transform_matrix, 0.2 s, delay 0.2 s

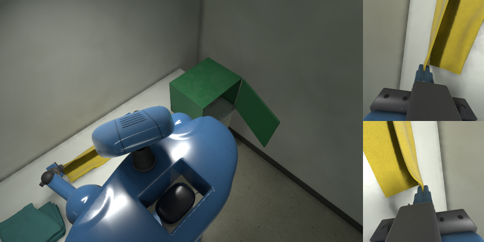R 680 -237 957, 63 22 -75, 77 -2 64, 3. L 693 266 956, 62 -25 -75, -77 2 -64, 3. Base. Camera -288 148 2270, 42 -43 -80, -72 -70 0
right matrix: -0.128 0.768 0.627 0.680 0.976 -0.015 0.218 -0.237 0.177 0.640 -0.748 0.957; gripper: 0.003
left matrix: -0.175 -0.767 0.617 0.693 -0.968 0.020 -0.250 0.266 0.179 -0.641 -0.746 0.956; gripper: 0.003
base: 0.000 0.000 0.000

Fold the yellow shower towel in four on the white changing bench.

right matrix: -0.126 0.780 0.613 0.671 0.975 -0.015 0.219 -0.237 0.181 0.626 -0.759 0.951; gripper: 0.000
left matrix: -0.172 -0.778 0.604 0.684 -0.968 0.018 -0.252 0.267 0.185 -0.628 -0.756 0.951; gripper: 0.000
